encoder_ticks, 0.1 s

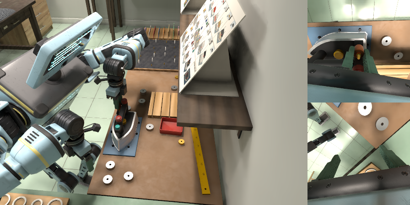R joints 141 51 -85 127 -72 97 5, 405 -200 109, -1 0 -100, 95 -30 -1, 97. L joints 150 38 -91 126 114 -90 92, 382 123 130, -1 -1 -100, -6 100 -1, 22. Torso joints 255. Base. Camera 882 -586 862, -31 70 -65, 92 40 -1
3649,2626,1076,3496,1224,3151,2107,97,3755,2475,1018,3482,3344,1029,3093,22,255,0,0,2048

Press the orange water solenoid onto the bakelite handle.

3649,2627,1076,3496,1224,3151,2107,97,3754,2477,1019,3486,3340,1033,3092,0,255,0,0,2048
